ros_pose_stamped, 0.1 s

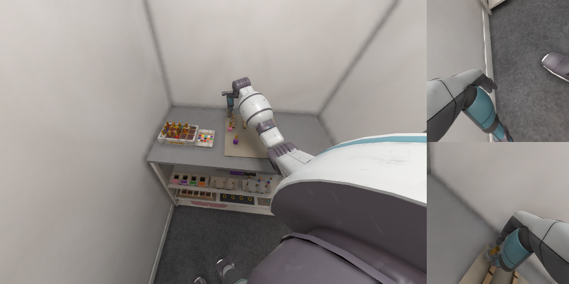R 774 -593 933, 0 0 -100, 91 -41 0, 13, tips 21 34 153, 23 81 155, 9 54 93. L 78 366 272, -48 25 -84, -85 9 51, 119, tips 22 14 152, 30 -130 154, 6 -130 154. Base. Head -32 49. Camera 103 -41 1540, 56 -35 -75, -52 -85 0
right_pose: {position: {x: 0.7738, y: -0.5928, z: 0.9333}, orientation: {x: -0.841, y: -0.541, z: 0.002, w: 0.000}}
right_gripper: {position: 0.0130}
right_thumb: {thumb_x: 0.0213, thumb_y: 0.0340, thumb_z: 0.1529}
right_index: {index_x: 0.0230, index_y: 0.0805, index_z: 0.1549}
right_middle: {middle_x: 0.0089, middle_y: 0.0544, middle_z: 0.0930}
left_pose: {position: {x: 0.0778, y: 0.3655, z: 0.2720}, orientation: {x: 0.622, y: -0.732, z: -0.259, w: 0.106}}
left_gripper: {position: 0.1190}
left_thumb: {thumb_x: 0.0215, thumb_y: 0.0136, thumb_z: 0.1519}
left_index: {index_x: 0.0299, index_y: -0.1297, index_z: 0.1536}
left_middle: {middle_x: 0.0058, middle_y: -0.1302, middle_z: 0.1545}
base: {forward: 0.0000, left: 0.0000, turn_left: 0.000}
head: {pan: -0.550, tilt: 0.849}

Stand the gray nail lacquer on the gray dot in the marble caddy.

right_pose: {position: {x: 0.7739, y: -0.5925, z: 0.9285}, orientation: {x: -0.841, y: -0.541, z: 0.002, w: 0.000}}
right_gripper: {position: 0.0083}
right_thumb: {thumb_x: 0.0213, thumb_y: 0.0361, thumb_z: 0.1529}
right_index: {index_x: 0.0240, index_y: 0.0755, index_z: 0.1549}
right_middle: {middle_x: 0.0088, middle_y: 0.0545, middle_z: 0.0927}
left_pose: {position: {x: 0.0779, y: 0.3656, z: 0.2720}, orientation: {x: 0.622, y: -0.732, z: -0.259, w: 0.106}}
left_index: {index_x: 0.0299, index_y: -0.1296, index_z: 0.1536}
left_middle: {middle_x: 0.0058, middle_y: -0.1301, middle_z: 0.1545}
base: {forward: -0.0001, left: -0.0001, turn_left: 0.000}
head: {pan: -0.549, tilt: 0.848}
